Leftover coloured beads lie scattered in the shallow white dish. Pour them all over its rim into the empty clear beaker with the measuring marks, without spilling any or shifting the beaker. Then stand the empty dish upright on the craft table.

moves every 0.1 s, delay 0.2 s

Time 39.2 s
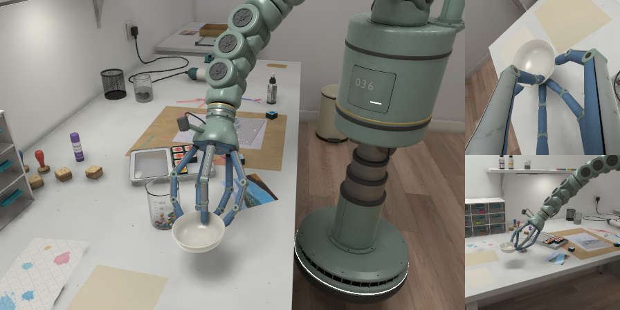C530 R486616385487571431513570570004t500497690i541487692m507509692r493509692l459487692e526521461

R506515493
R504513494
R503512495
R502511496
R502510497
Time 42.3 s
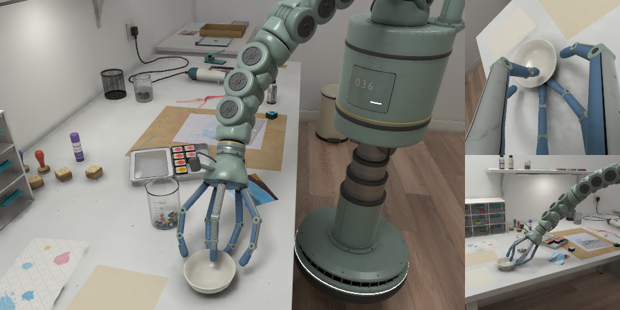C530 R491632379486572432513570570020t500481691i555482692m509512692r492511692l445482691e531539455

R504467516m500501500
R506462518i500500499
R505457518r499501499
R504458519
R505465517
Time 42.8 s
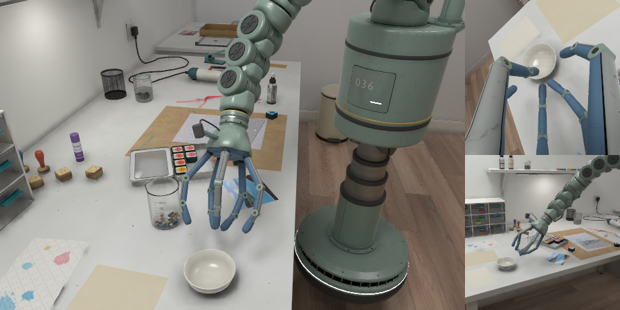C530 R493617387486571431513570570021t500480691i555482692m509512692r491512692l445482691e529522460

R504471515
R503479511
R501488508
R501495504
hold
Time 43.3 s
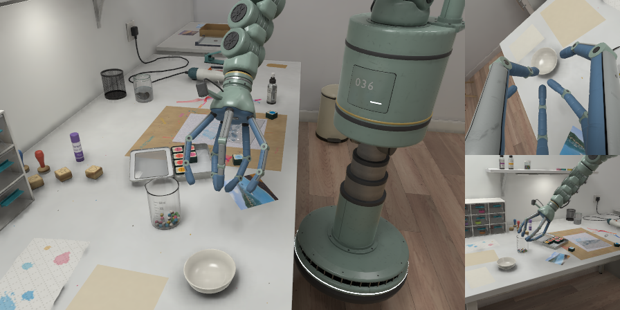C530 R494601395486571431513570570022t500480691i555482691m509512692r491513691l445482691e529502469

hold
R500500500
hold
hold
hold
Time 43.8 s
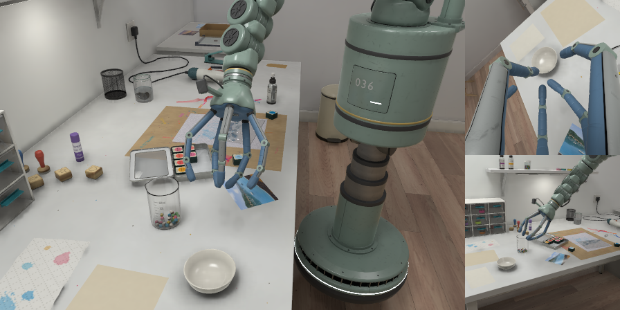C530 R494600396487572432513570571022t500480691i555482691m509512692r491513691l445482691e529502470

hold
hold
hold
hold
hold
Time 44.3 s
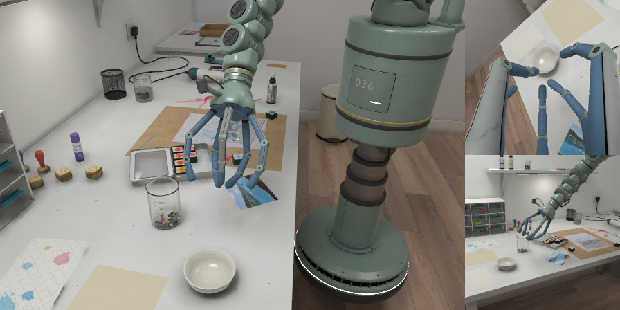C530 R494600396487572432513570571022t500480691i555482691m509512692r491513691l445482691e529502470

done
